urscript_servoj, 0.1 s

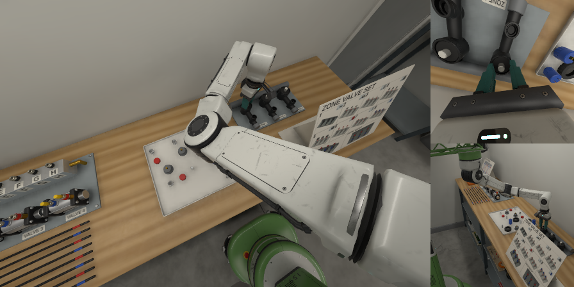R joints -29 56 85 82 -55 -90 -75, 798 -164 79, 0 0 -100, -39 92 0, 33. Torso joints 593. Base. Head -28 68. Camera 493 168 629, 33 -18 -93, -47 -88 0
servoj([-0.4980, 0.9695, 1.4776, 1.4226, -0.9592, -1.5629, -1.3014])
rq_move(165)
set_torso([0.593])
set_base([0.000, 0.000, 0.0000])
set_head([-0.4895, 1.1871])

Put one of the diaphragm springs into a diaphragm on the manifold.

servoj([-0.5601, 1.0084, 1.4887, 1.4851, -0.9995, -1.5936, -1.2983])
rq_move(164)
set_base([0.000, 0.000, -0.0003])
set_head([-0.4897, 1.1850])
